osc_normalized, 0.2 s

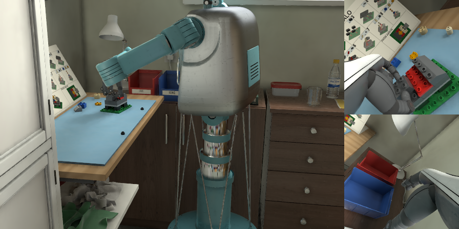R 300 -468 284, 0 0 -100, 100 0 0, 96, tips 15 -12 123, 21 106 124, 4 106 125. L 446 158 69, 0 0 -100, -100 -4 0, 16, tips 17 -25 106, 17 -68 107, 6 -45 63. Base. Camera -590 1696 557, 41 -86 -29, -90 -43 0

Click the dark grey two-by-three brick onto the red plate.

[0.000, 0.000, 0.000, 0.000, 0.000, 0.000, -1.00, 0.000, 0.000, 0.000, 0.000, 0.000, 0.000, 0.000, 0.000, 0.000, 0.003, -0.001, -0.019, 0.000, 0.000, 0.000, 0.98, 0.000, 0.000, 0.000, 0.000, 0.000, 0.000, 0.000, 0.000, 0.000, 0.000, 0.000, 0.000]
